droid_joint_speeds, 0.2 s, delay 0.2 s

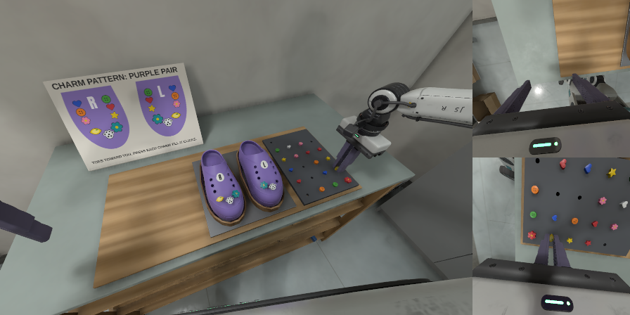R joints 102 62 -122 89 -83 70 -78, 473 -409 854, 0 0 -100, 98 22 0, 11. L joints 107 94 -85 135 -75 106 -124, 271 368 1022, 0 0 -100, 22 -98 0, 110. Torso joints 367. Base. Head -7 49. Camera 147 -9 1333, 65 -8 -76, -12 -99 0

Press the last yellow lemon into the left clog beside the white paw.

[0.19, 0.26, 0.17, 0.67, -0.01, 0.00, 0.45, 0.92, 0.00, 0.00, 0.00, 0.00, 0.00, 0.00, 0.00, 0.14, 0.000, 0.000, 0.000, 0.00, 0.00, 0.00]
